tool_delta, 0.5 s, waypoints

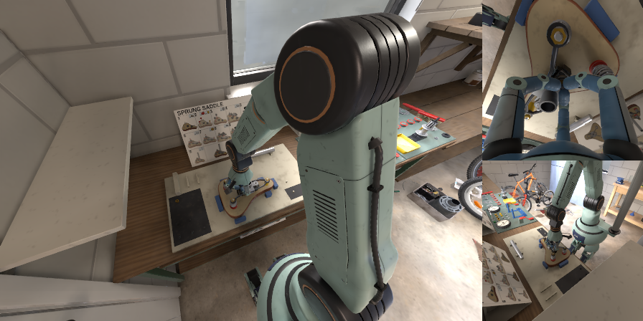R -2 615 348, 0 100 0, -51 0 86, 8, tips 0 -12 132, 12 3 132, -9 8 132. Base. Head -22 51. Camera 709, 0 77 63, 100 0 0

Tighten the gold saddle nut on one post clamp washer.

R500500500500500440504t500499500i502502500m498500500 B500501500 E500500
